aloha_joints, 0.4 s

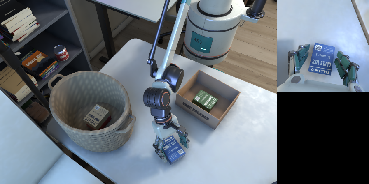R joints -6 61 138 25 76 118, 802 181 777, 20 43 -88, 90 -43 0, 94. Torso joints 80. Camera 1105 285 1616, -45 -37 -81, -56 83 -7
[-0.100, 1.068, 2.411, 0.435, 1.322, 2.061, 0.79, 0.080]

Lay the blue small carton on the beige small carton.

[-0.100, 1.068, 2.410, 0.435, 1.323, 2.061, 0.56, 0.080]
